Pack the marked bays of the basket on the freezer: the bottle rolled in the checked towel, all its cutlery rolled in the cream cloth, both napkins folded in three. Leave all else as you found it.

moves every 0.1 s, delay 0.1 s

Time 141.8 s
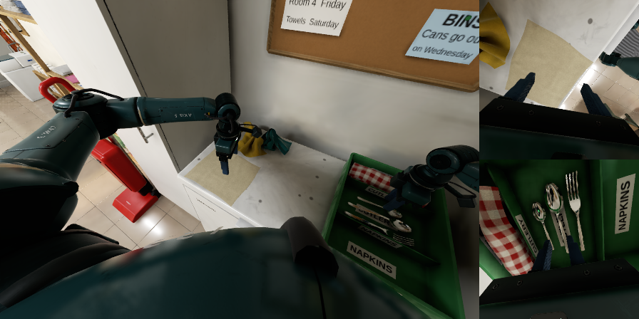C549 R617628311499600500443499418029e628556238 L491613348500600500472500404090e419551325

hold
R500500500
L501502500500501500505
R501504498 L508511498500504500500
R501509497500499499500 L514521496500508500509
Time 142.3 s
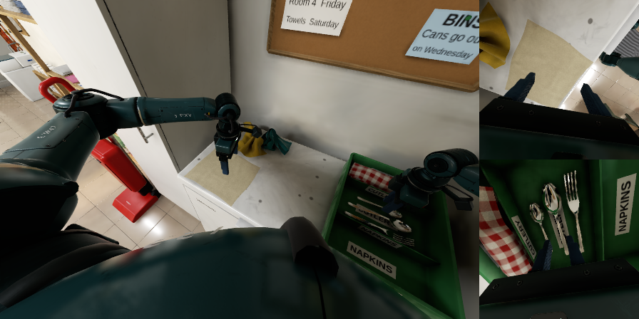C549 R617628311499600500443499418029e628556238 L491614348500600500471500404094e421552326

R502511497500498499500 L517525496500510500500
R502511497500498500500 L517525497500510500505
R502510498500498500500 L514523497500510499500
R501510498500498500500 L512522497500510499500
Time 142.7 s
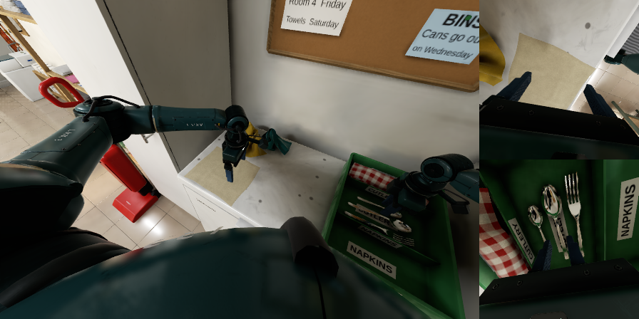C549 R618633310500600500444500417029e628558238 L498624346499600499458499409104e428557327

R500510498500498500500 L510521499501509499500
R501510498 L508520499501507500504
R501510499500499500500 L506518499500505500500
R501510500 L506517499500504500500
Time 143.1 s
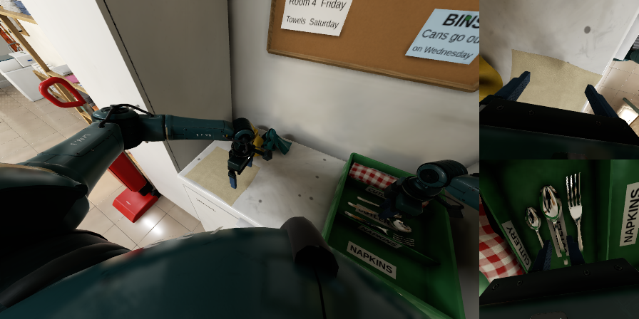C549 R618637309500600500446500416029e627559238 L502633346500600500448500415108e432561326

R500510500 L505516500500503500500
R501510499 L504515500500503500500
R501509499 L502514499500502500500
R500508500 L502513499500502500500
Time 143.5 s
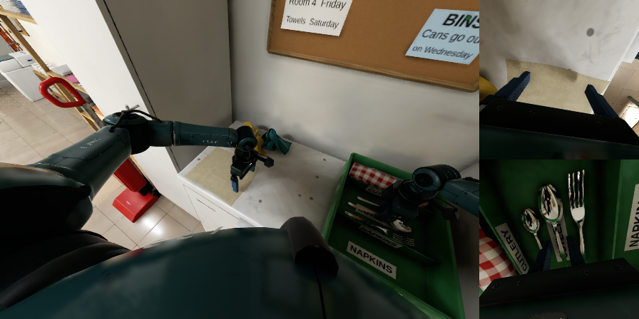C549 R619641309500600500447500415029e627561238 L504640345500600500444500417108e435564326

R500505500 L501508500
R500502500
hold
hold
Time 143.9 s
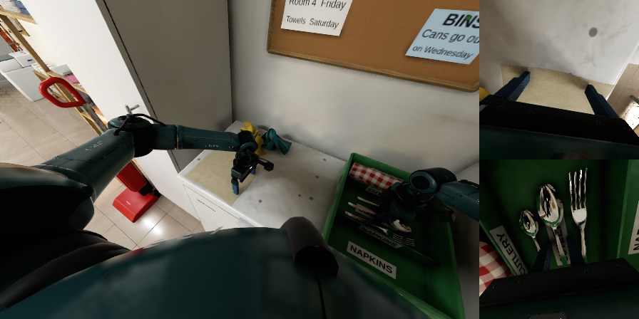C549 R619643309500600500447500415029e626561239 L504642345500600500443499418108e435565326

L500500500
L500501500
L500502500
L500503500
L500503500
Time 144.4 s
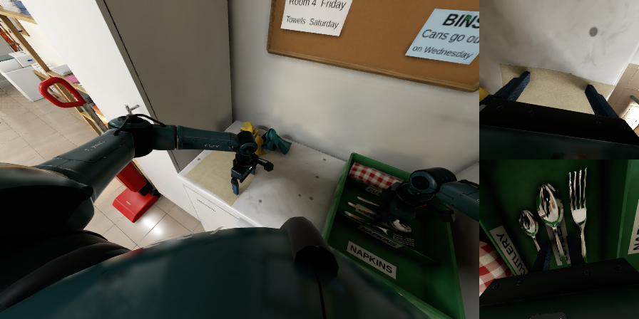C549 R618643309500600500447500415029e626561239 L504643345500600500443500418108e436565325

L500503500
hold
L500503500
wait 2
L500503499
L503502497
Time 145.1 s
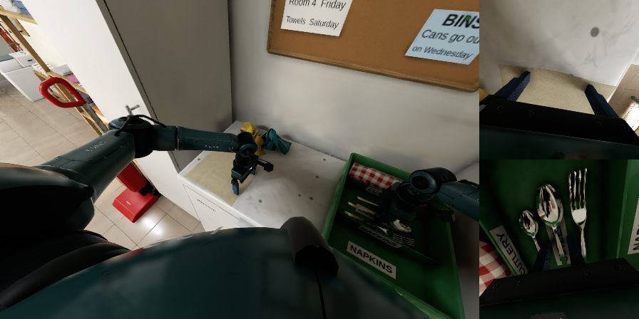C548 R619643309500600500447500415029e626561239 L504643346500600500443500418108e436565326

L506502495
L508502493
L509502492
L511502490
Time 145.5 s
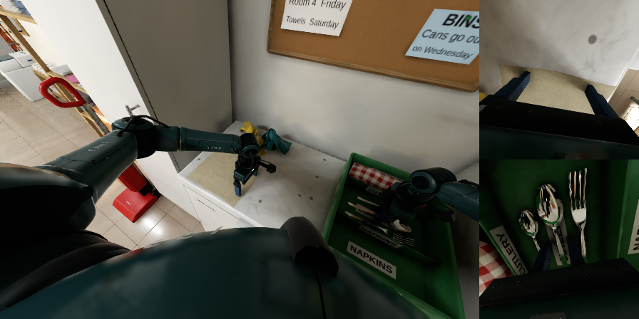C548 R618643309500600500447500415029e626561239 L507643344500600500443500418108e438566326

L513502490
L515502488
L518502487
L520502485
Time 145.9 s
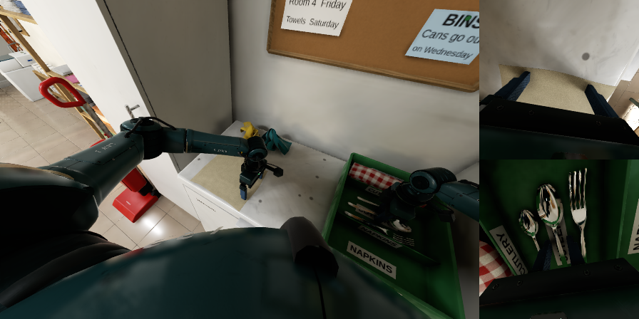C549 R619643309500600500447500415029e626561239 L513643339500600500443500418108e443567326

L522502484
L523502483
L524502483
L524502483
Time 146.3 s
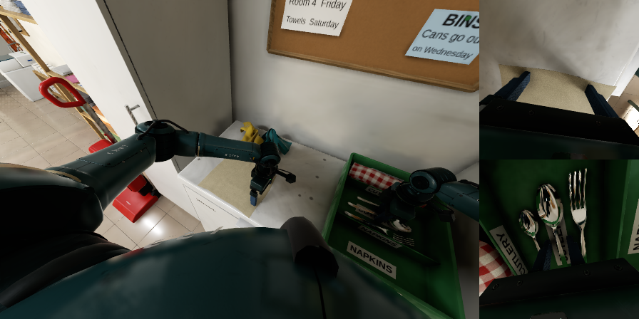C549 R619643309500600500447500415029e626561239 L523643333500600500443500418108e451568325

L524502483
L523502484
L523502485
L524503486
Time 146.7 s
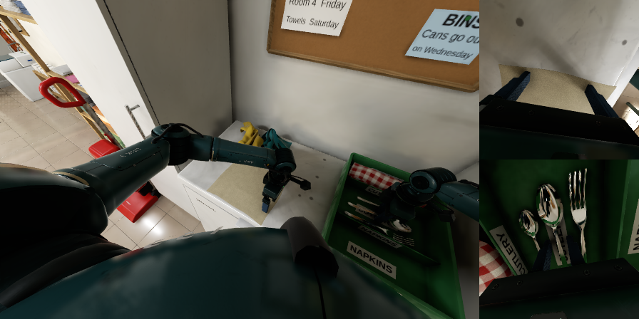C549 R619643309500600500447500415029e627561239 L534643326500600500443500418108e460570323

L525503486
L526502487
L527502488
L527502488
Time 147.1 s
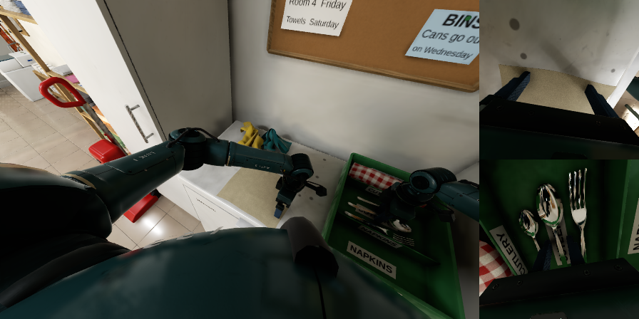C549 R619643309500600500447500415029e626561239 L543643322500600500443500418108e471570320

L526502489
L524502490
L522502491
L519502491
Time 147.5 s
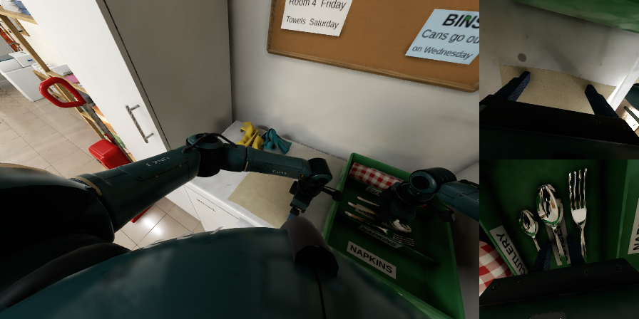C549 R619643309500600500447500415029e627561239 L555643318500600500443500418108e481570315

L517502491
L515502493
L514502493
L512502494
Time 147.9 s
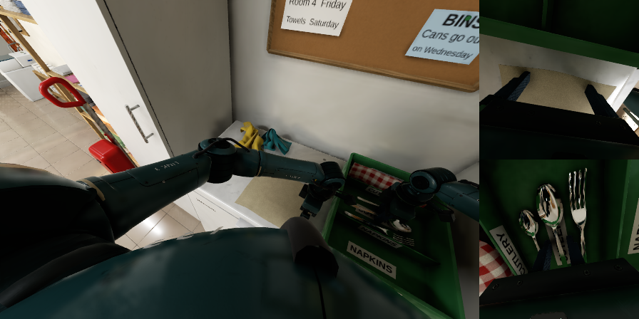C549 R619643309500600500447500415029e627561239 L560643315500600500443500418108e488570311

L511502494
L509502495
L508502495
L504502497
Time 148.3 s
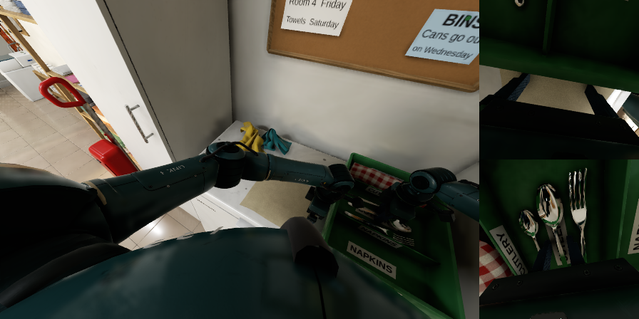C549 R619643309500600500447500415029e627561239 L564643313500600500443500418108e492570308

hold
hold
R500500500500499500492 L499496499499501500497
R500500500500499500486 L499490500499501500494
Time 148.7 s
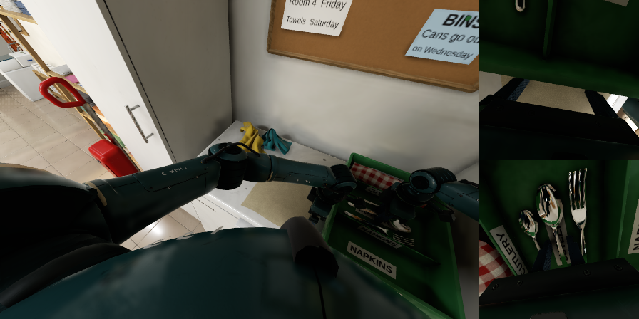C549 R618643309500600500447500415021e626561239 L564642313500600500442500418102e492570308

L499485501500500500500
R500500500500500500495 L499484501500500500495
L498484502
L497484504500499500492
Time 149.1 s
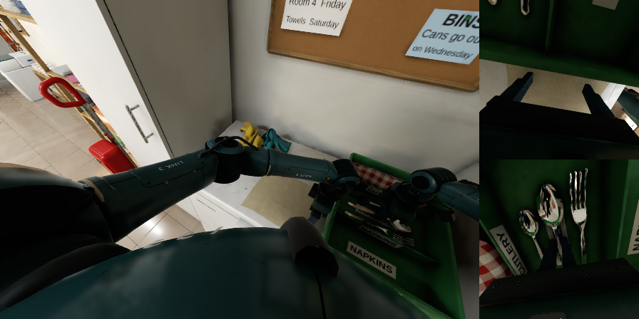C549 R619643309500600500447500415011e626561239 L564636314500600500442500418093e490567311

L493482508500498500500
R500500500500500500497 L487482514500498500491
L481481522500498500500
R500500500500500500497 L477481528499498501492
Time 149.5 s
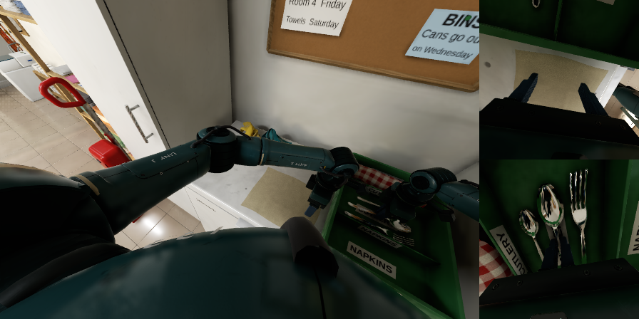C549 R619643309500600500447500415007e626561239 L559629319501600500444501417080e484563316

L474482532499497501500
L472483534500497500491
L471485536500498500500
L471487535500498500494
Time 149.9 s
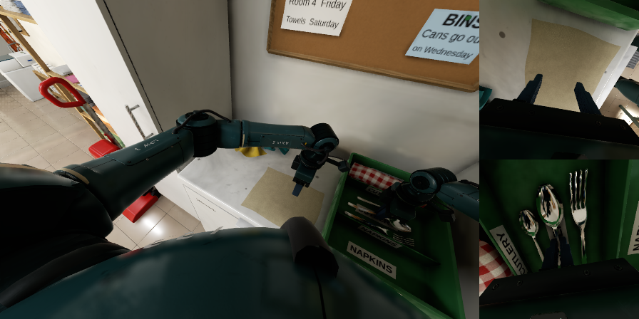C549 R619643309500600500447500415006e627561238 L546621335500600499448500415059e473559323

L473490533500497500500
L474492531500497501496
L475494530500497501500
L475494530500497500495
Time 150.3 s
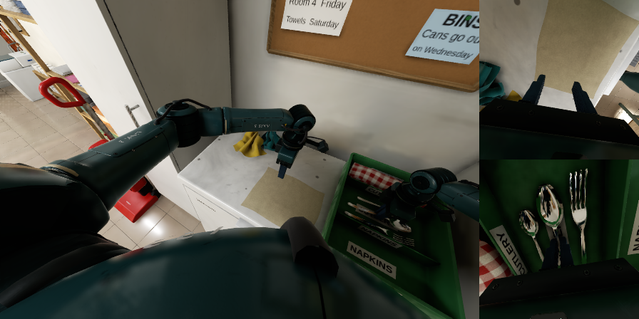C549 R619643309500600500447500415006e626561238 L536618346500600500451500413054e464556327

L476495530500497500500
L475496530500497500496
L475497531500497500500
L474498531500497500495
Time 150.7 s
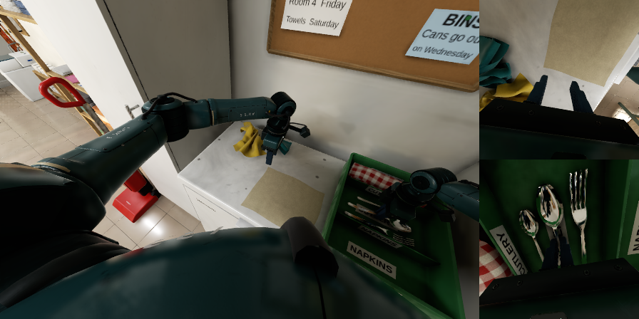C549 R619643309500600500447500415006e626561239 L526616359500600499455500411045e457554329

L475498531500497500500
L476499529500497501500
L485499518
L494500507501499500500
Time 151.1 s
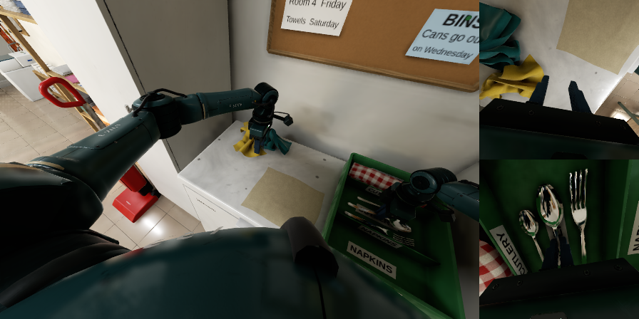C549 R619643309500600500447500415006e627561238 L517615369500600499458499409040e454553329

hold
hold
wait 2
R499495500
R499490500500501500500
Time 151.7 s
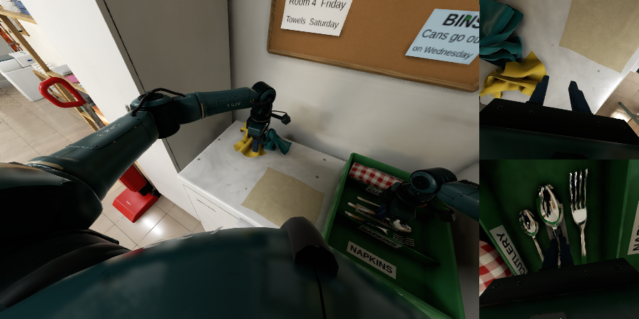C549 R618642309500600500447500415006e627561238 L516615370500600500459500409040e453553330

R499486501
R499485501
R498483502
R496482503500498500500
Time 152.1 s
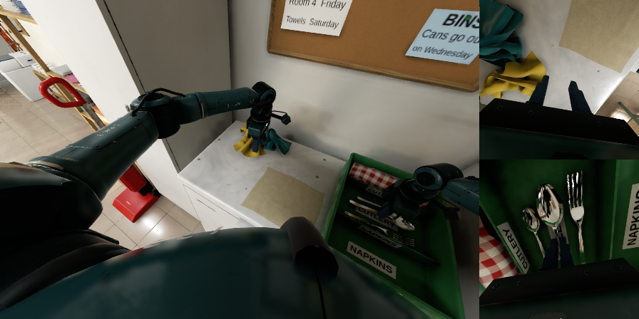C549 R618637309500600500447500415006e627559238 L516615370500600500459500409040e453553330

R493480505500497500500
R491477508500497500500
R489476510500497500500e500491509
R487474511500497500500
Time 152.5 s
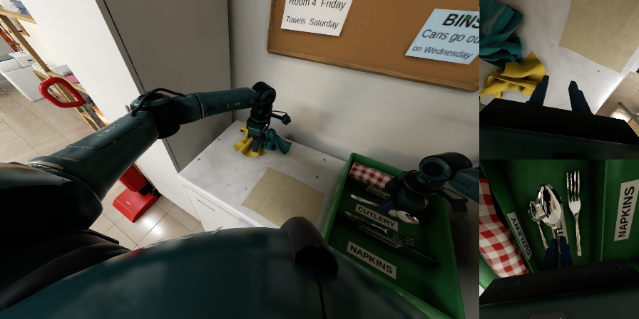C549 R615628312500600500450500413006e628556239 L516615370500600500459500409040e453553330

R484472513500497500500
R485473513500497500500
R490482509
hold
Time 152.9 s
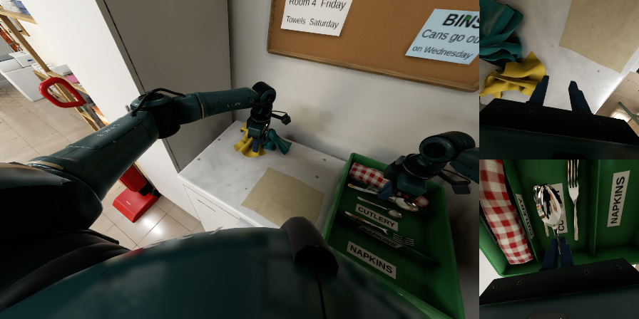C549 R609617317500600500454500411006e627553244 L516615370500600500459500409040e453553330

hold
hold
hold
hold
B501505494
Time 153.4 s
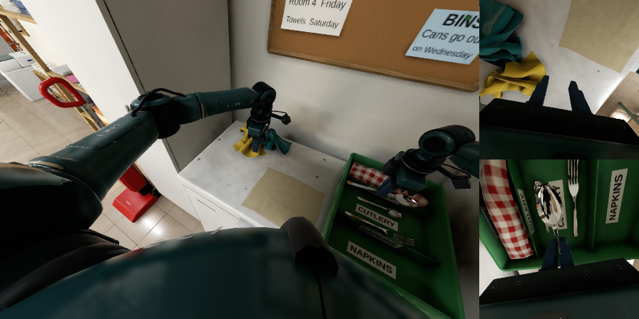C549 R609616317500600500454500411006e627553244 L516615370500600500459500409040e453553329

B501512485
B503521474
B504527467
B504530462
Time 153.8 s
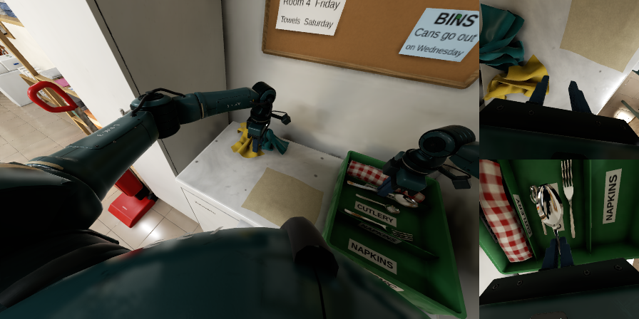C549 R609616317500600500454500411006e628553245 L516615370500600500459500409040e453553328

B504530462
B504528465
B503522472
B502514482
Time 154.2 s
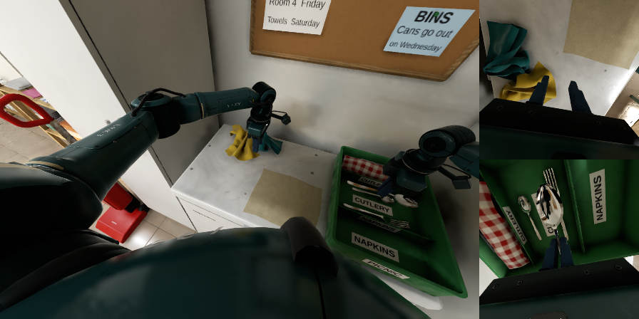C549 R609616317500600500454500411006e627553244 L517615370500600500459500409040e454553329

hold
R501500499
hold
hold
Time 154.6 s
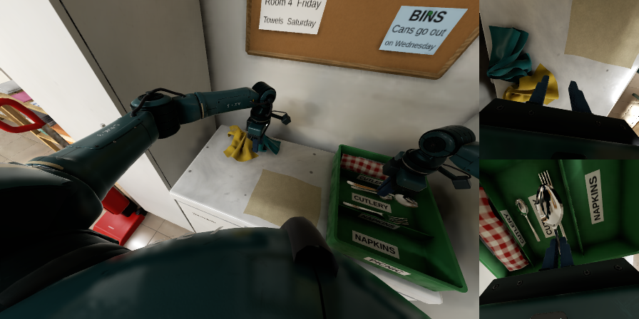C549 R609616317500600500454500411006e627553244 L516615370500600500459500409040e453553330

hold
R497500501
R483500503500499500500
R467500506
R458500508500498500500
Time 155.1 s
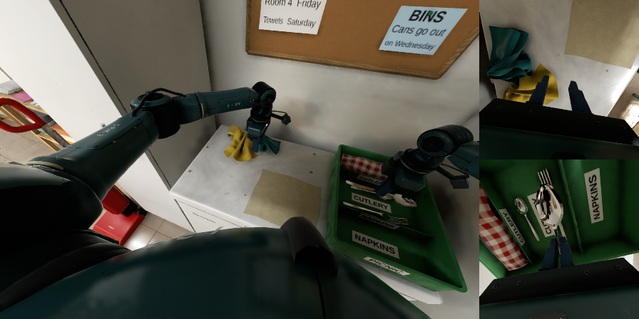C549 R604616318500600500455500411006e626554247 L516615370500600500459500409040e453553330

R458501508
R458501507500498500500
R460501506500498500500
R460501506500498500500
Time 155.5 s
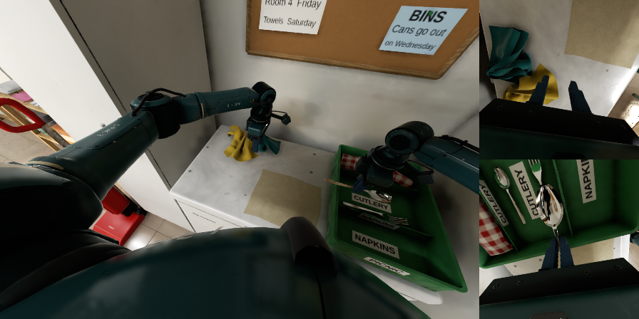C549 R587617321500600500457500410006e621557255 L516615370500600500459500409040e453553330

R460501505500498500500e486504521
R461501505e486501521
R461501505500499500500e484503521
R460503505500499500500
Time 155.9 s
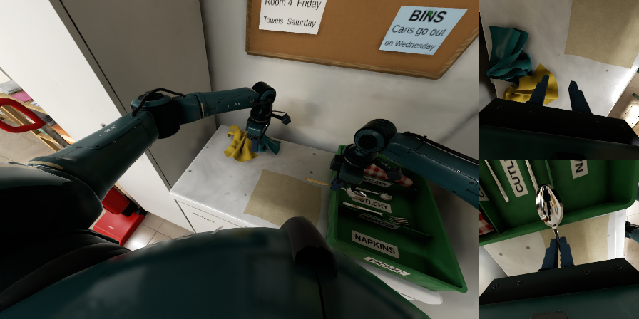C549 R570617323500600500459500409006e615559264 L516615370500600500459500409040e453553330

R458506505
R458509504500499501500
R460511503
R465512502500499500500
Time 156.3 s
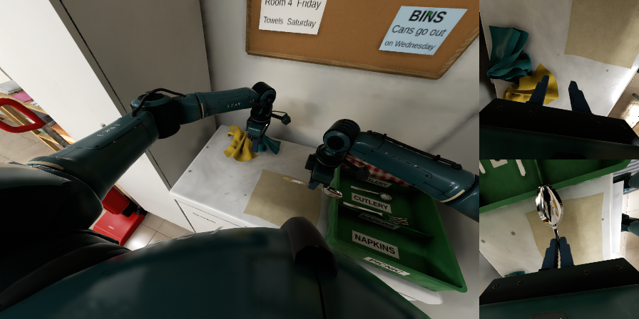C549 R553620324500600500460500408006e606563272 L516616370500600500459500409040e453553329

R471512502
R480513502
R488514501
R494516500
